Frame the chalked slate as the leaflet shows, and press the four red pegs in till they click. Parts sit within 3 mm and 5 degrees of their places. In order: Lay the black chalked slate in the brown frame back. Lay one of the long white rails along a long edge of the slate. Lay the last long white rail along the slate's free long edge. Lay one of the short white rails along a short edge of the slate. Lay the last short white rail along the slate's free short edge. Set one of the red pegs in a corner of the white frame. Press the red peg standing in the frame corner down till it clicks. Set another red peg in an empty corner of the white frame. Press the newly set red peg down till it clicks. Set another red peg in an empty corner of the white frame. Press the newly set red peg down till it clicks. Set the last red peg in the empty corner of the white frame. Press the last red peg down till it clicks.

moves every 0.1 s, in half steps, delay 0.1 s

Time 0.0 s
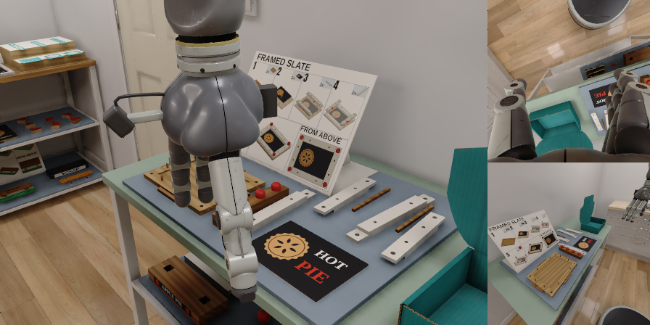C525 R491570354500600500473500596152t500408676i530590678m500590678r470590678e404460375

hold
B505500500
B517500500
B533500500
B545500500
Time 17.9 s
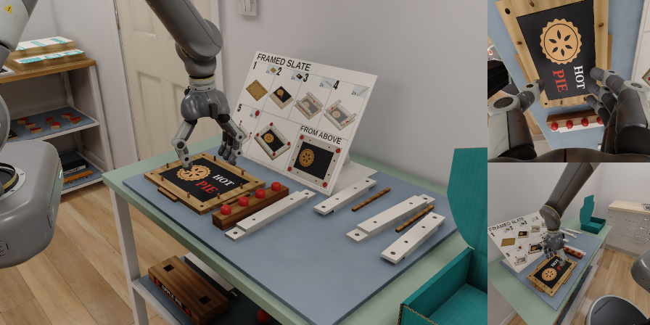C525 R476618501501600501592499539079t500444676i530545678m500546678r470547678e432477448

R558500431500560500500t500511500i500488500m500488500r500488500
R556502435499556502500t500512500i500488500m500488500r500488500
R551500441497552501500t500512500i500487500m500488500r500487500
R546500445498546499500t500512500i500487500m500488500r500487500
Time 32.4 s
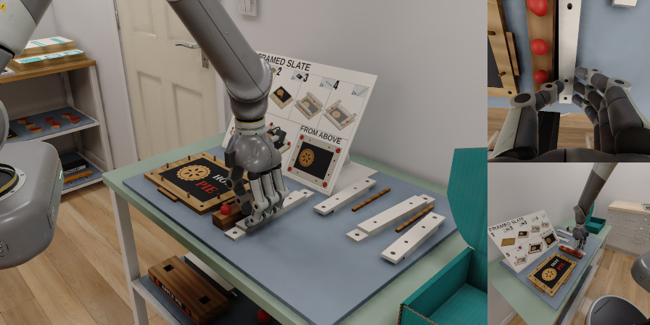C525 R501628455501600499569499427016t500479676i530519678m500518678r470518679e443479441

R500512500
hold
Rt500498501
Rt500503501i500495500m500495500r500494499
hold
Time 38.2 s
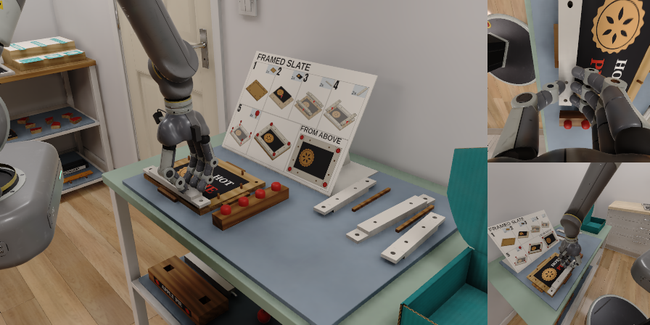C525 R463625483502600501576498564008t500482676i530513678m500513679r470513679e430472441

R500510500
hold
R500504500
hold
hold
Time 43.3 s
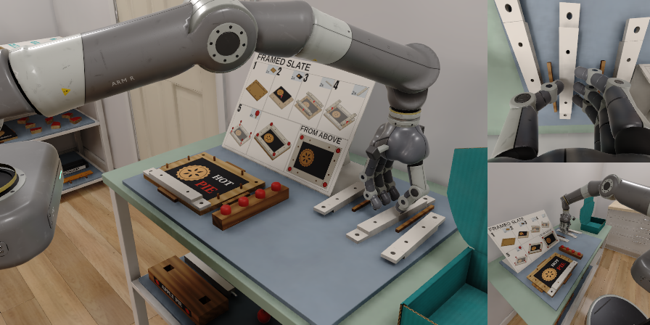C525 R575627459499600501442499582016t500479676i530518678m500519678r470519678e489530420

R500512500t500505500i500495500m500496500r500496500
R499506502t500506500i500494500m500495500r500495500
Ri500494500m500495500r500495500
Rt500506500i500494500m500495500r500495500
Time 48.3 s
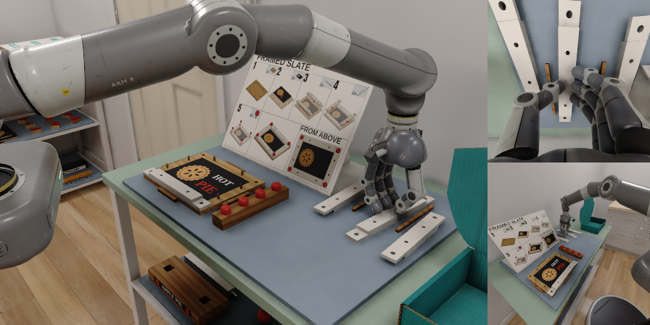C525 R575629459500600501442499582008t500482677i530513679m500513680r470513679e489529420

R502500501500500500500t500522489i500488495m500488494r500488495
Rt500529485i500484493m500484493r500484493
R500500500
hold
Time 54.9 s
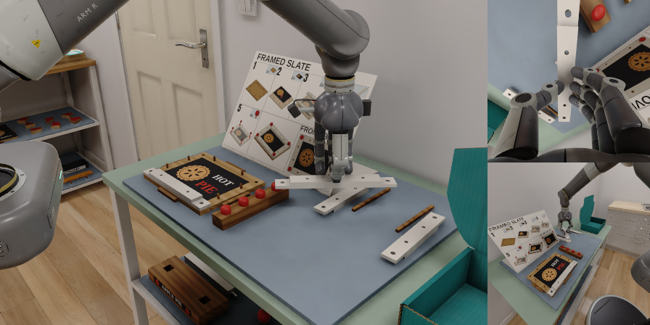C525 R543612471501600501508499600008t500480676i530511679m500511679r470512678e470493424

R416500567499534502500
R418500572499530502500
R421500574499528502500
R420498576499526502500
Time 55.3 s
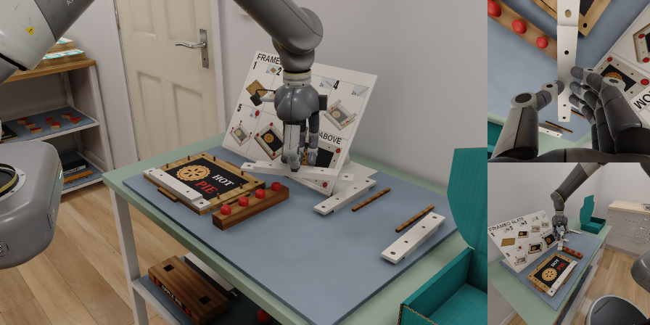C525 R524612486501600501535499594008t500480676i530511679m500511679r470512678e460487433

R421498574500526500500
R423500575500526500500
R421502574500526500500
R423504575500526500500
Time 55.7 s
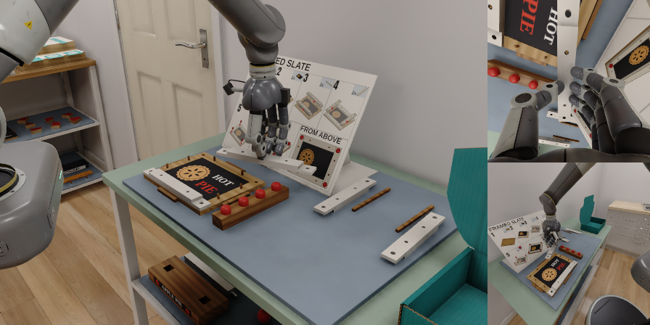C525 R507612502501600500553499585008t500480676i530511679m500511679r470512678e451486442

R425508571502528501500
R429516567502528501500
R446526551501524498500
R466534534501520498500
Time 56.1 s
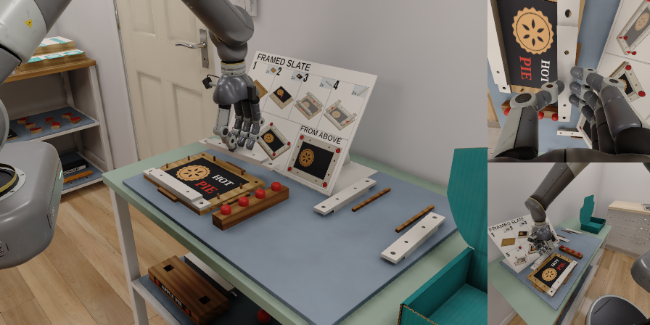C525 R490614518501600500570499571008t500480676i530511679m500511679r470512678e443488452

R483534516
R496524503
R501512498
hold
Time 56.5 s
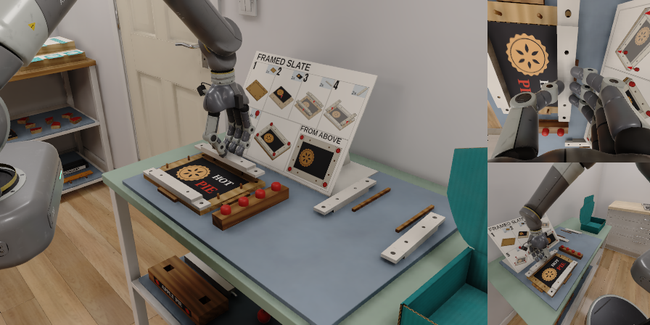C525 R486621523502600500576498565008t500480676i530511679m500511679r470512678e441491457

R500498500500500500500
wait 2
R501502498500502500500
R501504498
R498506499
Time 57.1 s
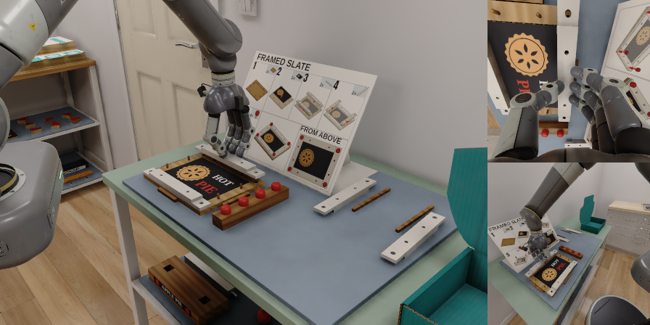C525 R486621523502600500576498564008t500480676i530511679m500511679r470512678e441492457

R500508500
R500508500
R502504501
R502502501
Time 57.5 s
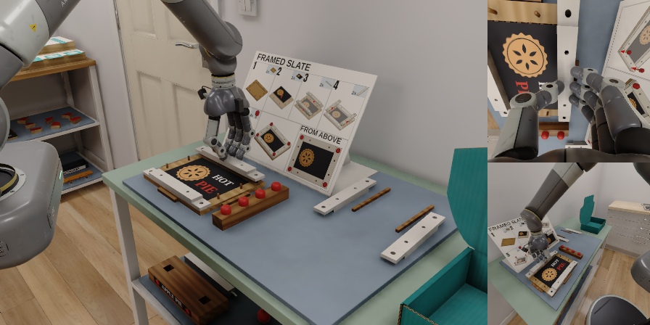C525 R486623523502600500577498564008t500480676i530511679m500511679r470512678e442493458

R504502502
R504506502
R504510502
R502510501
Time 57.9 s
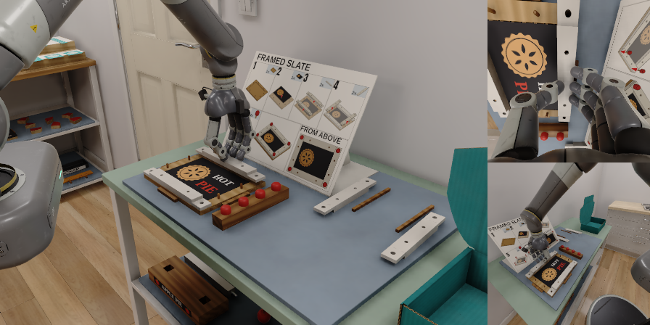C525 R486624523502600500577499564008t500480676i530511679m500511678r470511678e442493458

R502510501
hold
R500502500
hold
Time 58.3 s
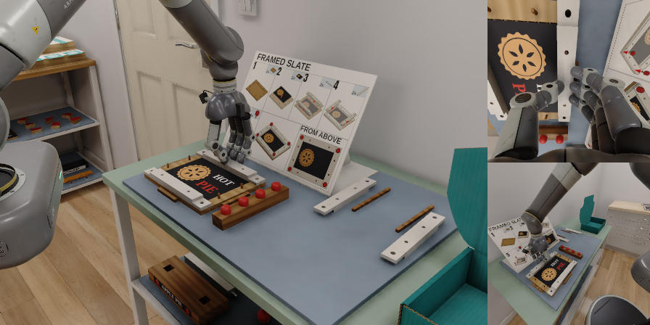C525 R486626523502600500577499564008t500480676i530512678m500512678r470512678e443495459

hold
R500502500t500527487i500487494m500486494r500486494
Rt500518492i500494496m500493496r500493496
Rt500505498i500503499m500503499r500503499
Rt500499500i500507500m500507500r500507500
Rt500498500i500508500m500508500r500508500
Ri500506500m500506500r500506500
Rt500498500i500502500m500502500r500502500
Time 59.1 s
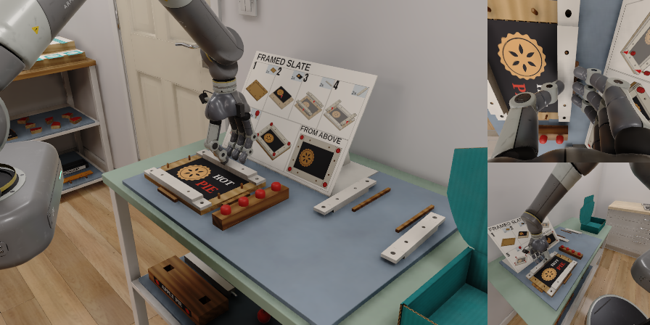C525 R486626523502600500577499564015t500479676i530518678m500518678r470518678e443495459

hold
R500494500t500499500i500499500m500499500r500499500
R500474500t500500501
R503460495500506500500
R515466481500518500500t500501500
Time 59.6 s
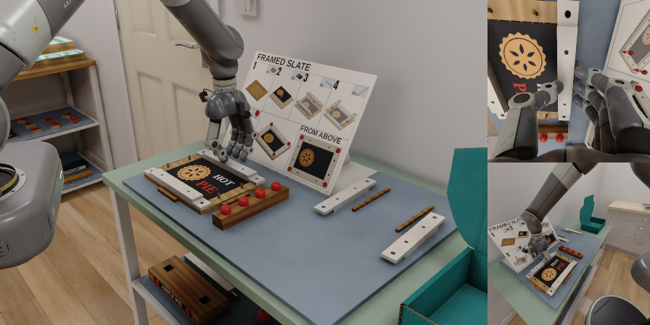C525 R487622523502600501577498564017t500478676i530519678m500519678r470519678e442492457

R527482465500532500500
R544490451500542500500
R554492436499546502500
R560494428499550502500
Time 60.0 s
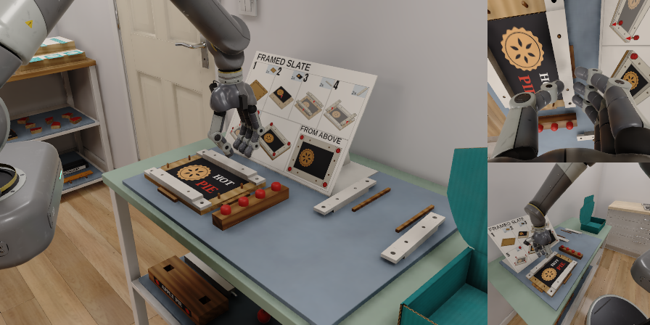C525 R492618516502600500589498546016t500479676i530519678m500519678r470519678e442489455

R563498422500552500500
R563500422500552500500
R563500422500552500500
R566500424500552500500
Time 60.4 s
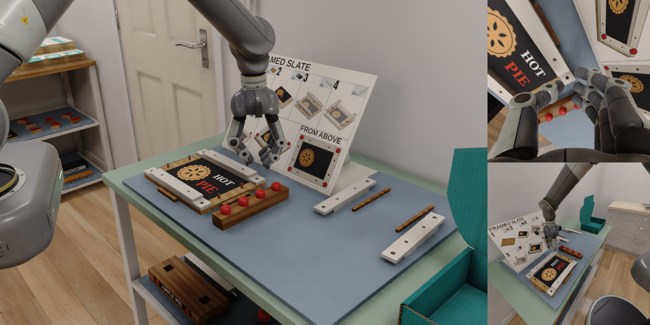C525 R506618500501600500600499508016t500479676i530519678m500519678r470519678e446487449

R571500429500550500500
R573500434500550500500
R579500439500550500500
R586500448500548500500
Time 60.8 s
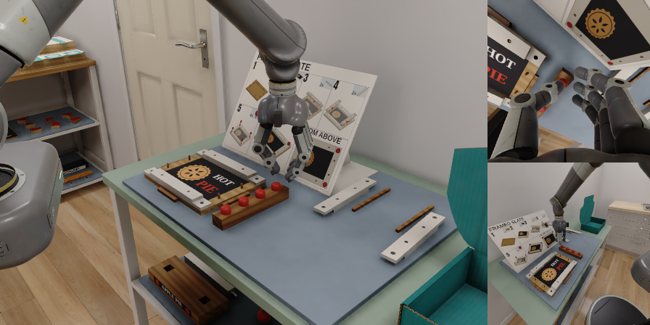C525 R523618482500600499594499465016t500479676i530519678m500519678r470519678e454490445

R588502460500546500500
R585504474500540500500
R576506483501536498500
R559514490501532498500
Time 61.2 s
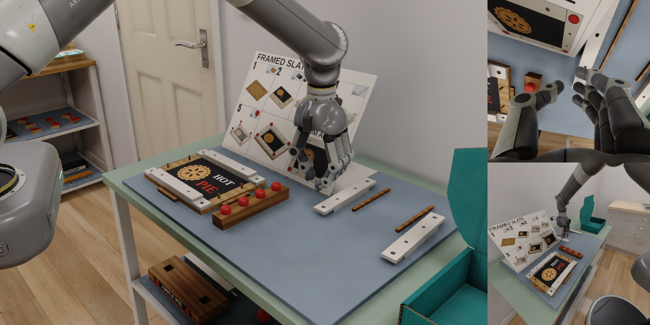C525 R540618475500600499579500439016t500479676i530519678m500519678r470519678e461498445

R538522493501524498500
R517530498499512497500
R504526500
R500514500
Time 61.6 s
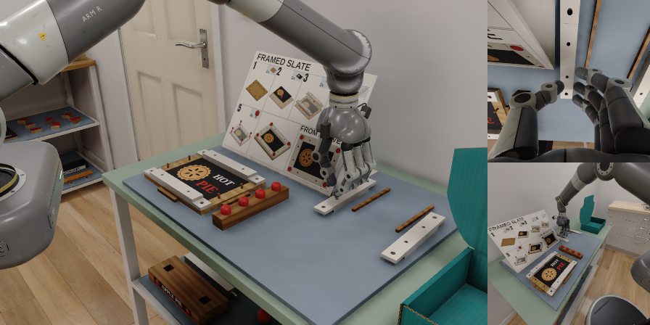C525 R549623473500600499566500425016t500479676i530519678m500519678r470519678e467506445

R500502500
hold
hold
R498508499
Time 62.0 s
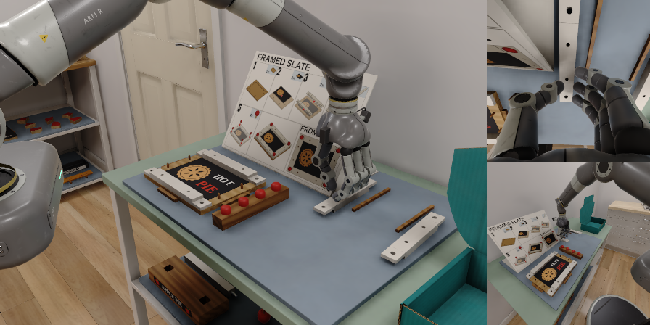C525 R549624473501600499566499425016t500479676i530519678m500519678r470519678e467507446

R499516497502498501500
R499520497
R501520498
R500516500
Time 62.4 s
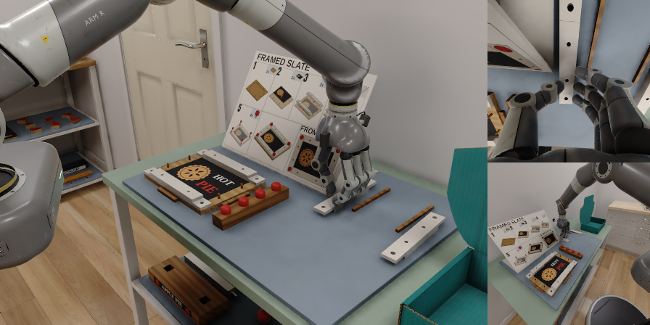C525 R549628473500600500567500426016t500479676i530519678m500519678r470519678e468509446

R500510500
hold
hold
Rt500503500i500496500m500496500r500496500
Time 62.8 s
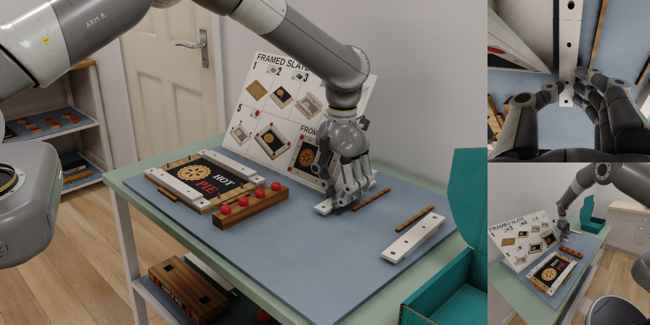C525 R549629473500600500567500426015t500480675i530519678m500519678r470519678e469509446

Rt500504500m500495500
Ri500495500r500496500
Rt500504500i500495500m500495500r500495500
Rt500499500i500495500m500495500r500495500
Ri500495500m500494500r500495500
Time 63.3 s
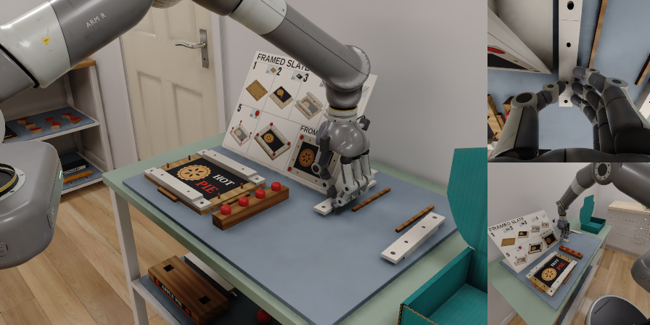C525 R549629473500600500567500426010t500482676i530514678m500515678r470515678e469509446

Ri500499500m500494500r500499500
Ri500499500m500497500r500499500
Rt500511496i500495498m500494497r500495498
Rt500521491i500489495m500489494r500490495
Rt500528486i500485493m500485492r500485493
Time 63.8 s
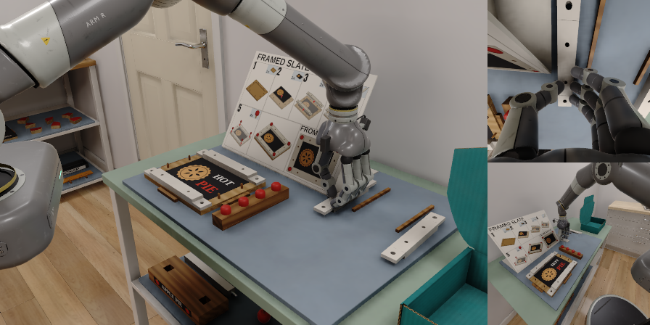C525 R549629473501600500567500426008t500480676i530512678m500512678r470512678e469509446

Rm500485493
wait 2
R496488503
R497466501
R496438491
R489428478
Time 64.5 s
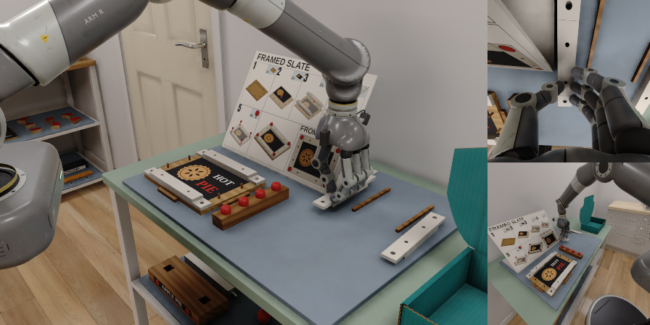C525 R549624473500600500567500426008t500480676i530512678m500512678r470512678e468507445

R475438458
R462456439
R450476431
R440490433
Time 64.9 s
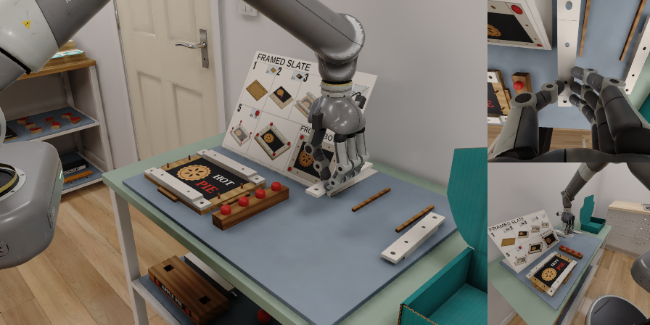C525 R542612462501600500567500426008t500480676i530512678m500512678r470512678e461494440

R424498456
R411500485
R401500516
R398500535499502502500
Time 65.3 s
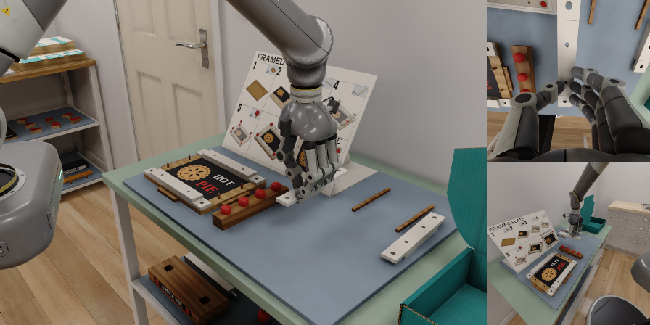C525 R525612455501600500567500426008t500480676i530512678m500512678r470512678e452481435

R402500546
R405500552500502500500
R408500556
R408502556499502502500
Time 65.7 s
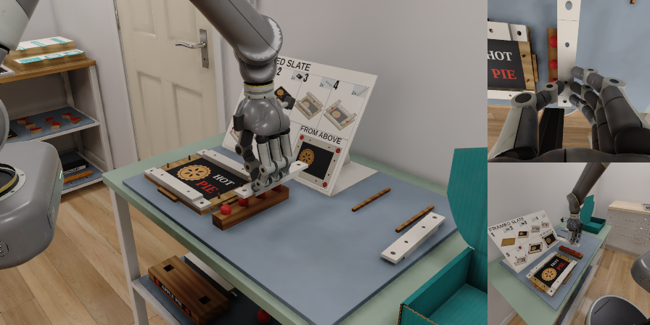C525 R501612467501600501566500425008t500480676i530512678m500512678r470512678e436473438

R411508555499502502500
R416516549
R436528537500502500500
R458536524
